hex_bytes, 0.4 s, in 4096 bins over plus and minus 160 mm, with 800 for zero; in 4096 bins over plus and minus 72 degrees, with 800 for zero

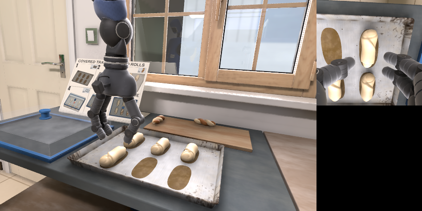R -106 203 477, -1 100 4, -92 -3 39, 51, tips 0 -38 176, 15 36 178, -15 36 178. Base. Camera 281, 1 24 97, 100 -5 0

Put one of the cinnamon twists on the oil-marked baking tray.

3CD80271682B74880EB6780084B7FF8007D97FE8007DA7FE800800800
